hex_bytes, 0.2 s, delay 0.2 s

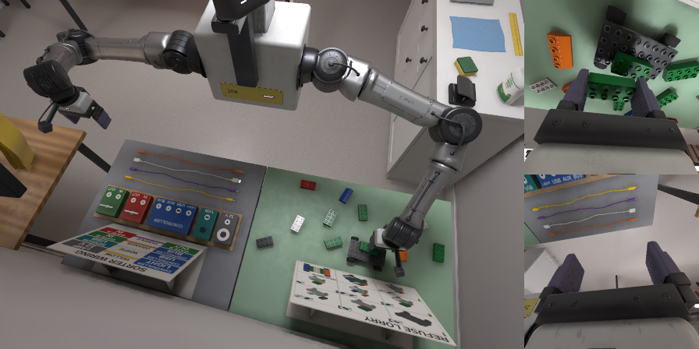R -573 675 522, 0 100 0, -97 0 23, 94. L 349 1014 197, 0 100 0, -99 0 16, 62. Camera 1110, -6 90 43, 100 7 0

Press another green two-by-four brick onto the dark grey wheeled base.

80080080080080080000088E8638467FD80487A713
